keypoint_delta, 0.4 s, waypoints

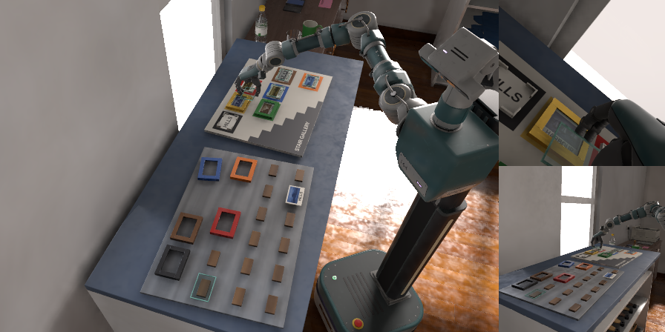R 11 1072 1343, 5 100 3, -95 4 32, 49, tips 15 14 124, 23 78 125, 6 78 125, -10 43 56, -22 42 51. Base. Camera 1144, 1 75 66, 100 -1 0

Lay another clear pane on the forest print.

R498508599489499503517499495t501514498i499493499m500492498r500500500l501499501 B500500500
